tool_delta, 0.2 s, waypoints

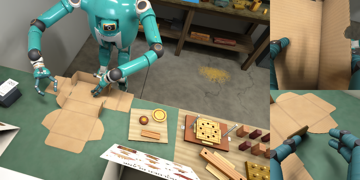R -452 870 618, 42 49 -76, -83 -14 -54, 52, tips 0 -35 145, 12 34 146, -12 34 147. L -190 924 729, -57 77 29, 20 -22 96, 109, tips 0 57 147, 12 -57 148, -12 -81 142. Base. Camera 962, 6 80 60, 100 -7 0

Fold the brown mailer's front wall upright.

R475501518489500503492t500505500i500495500m500495500 L491503509495499496453t500479501i500515501m500534509 B500500500
